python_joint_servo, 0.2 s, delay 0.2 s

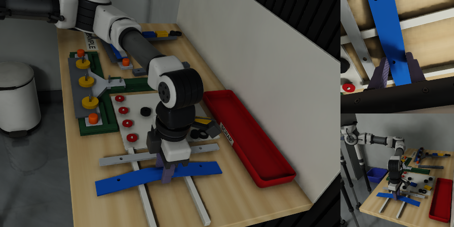R joints -27 79 91 102 101 91 -77, 692 -216 21, -1 -1 -100, 2 -100 1, 34. Torso joints 638. Base. Camera 512 -601 536, 31 71 -64, 95 -29 15
arm.servo_j([-0.465, 1.374, 1.585, 1.788, 1.754, 1.588, -1.340])
arm.gripper.move(0.034)
torso.move(0.638)
base.move(0.000, 0.000, 0.000)

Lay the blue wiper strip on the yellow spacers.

arm.servo_j([-0.464, 1.405, 1.550, 1.799, 1.716, 1.618, -1.347])
arm.gripper.move(0.033)
